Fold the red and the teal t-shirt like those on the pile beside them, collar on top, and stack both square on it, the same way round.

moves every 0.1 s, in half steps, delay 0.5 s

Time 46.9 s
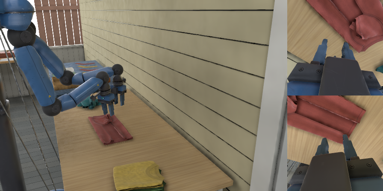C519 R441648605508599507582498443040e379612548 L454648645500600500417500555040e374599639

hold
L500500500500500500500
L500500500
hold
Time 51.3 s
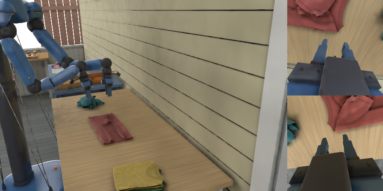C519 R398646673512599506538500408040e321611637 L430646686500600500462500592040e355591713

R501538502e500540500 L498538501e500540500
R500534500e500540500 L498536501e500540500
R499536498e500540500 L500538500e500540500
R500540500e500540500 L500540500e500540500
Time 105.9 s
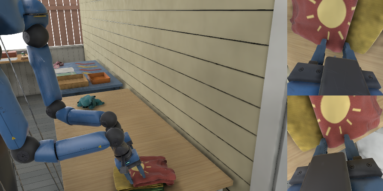C519 R487670478535593515591463519046e389615451 L478670512538593501410537478045e384615548

hold
hold
hold
R501500502500500500497 L500500500500500500497
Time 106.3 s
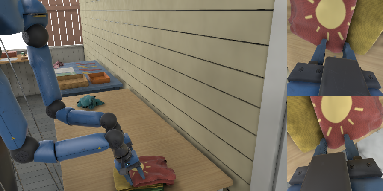C519 R486671478535593515591463519046e388615451 L478671512538593501410537478045e384615548

R503500501
hold
L502498499500500500497
R500498500500500500497
L500500500500500500497
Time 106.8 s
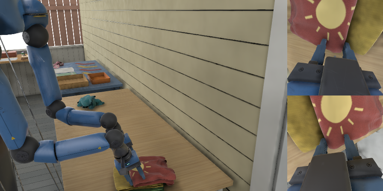C519 R487671478535593515591463519046e389615451 L478671512538593501410537478045e384615548

R500500500500500500497
L500500500500500500497
R500500500500500500497
L500500500500500500497
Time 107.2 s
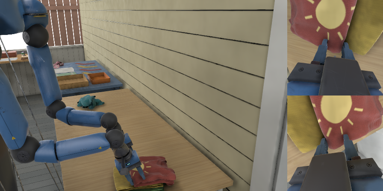C519 R487671478534593515591463519040e389615451 L478671512538593501410537478039e384615548

R500498500500500500497
L500500500500500500497
R500500500500500500497
L500500500500500500497
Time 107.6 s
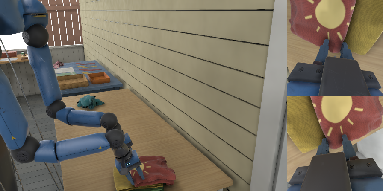C519 R487671478534593515591463519034e389615451 L478671512538593501410537478033e385615548

R500500500502500499497
L500500500500500500497
R500500500500500500497
L500498500500500500497
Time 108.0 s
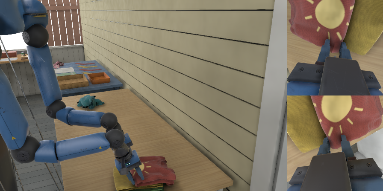C519 R487671478534593515591463519028e389615451 L478671512538593501410537478028e385615548

R500500500500500500497
L501500502500500500497
R500500500500500500497
L498500501500500500497
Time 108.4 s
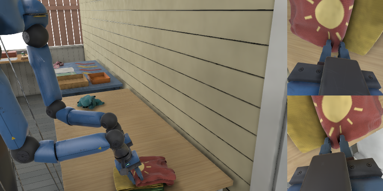C519 R487671478535593515591463519023e389615451 L478671512538593501410537478022e385615548

R500500500500500500497
L500500500500500500497
R500500500500500500497
L500500500500500500497
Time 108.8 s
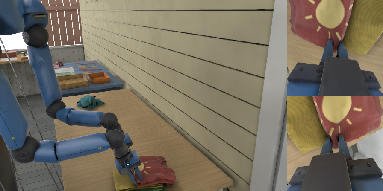C519 R487671478535593515591463519017e389615451 L478671512538593501410537478016e385615548

R500500500500500500497
hold
R500502500498500501497
hold
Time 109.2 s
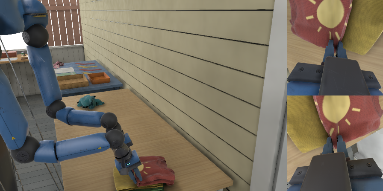C519 R487670478535593515591463519012e389615451 L478671512538593501410537478011e385615548

R500500500
R502500499 L503500501
R503500501
R503500501 L504500500
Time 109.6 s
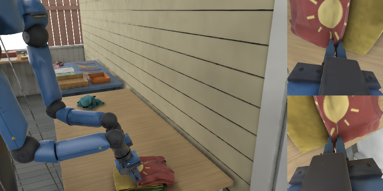C519 R487670478535593515591463519008e389615451 L478671512538593501410537478009e384615548

R504500500
L503500501
hold
hold
hold
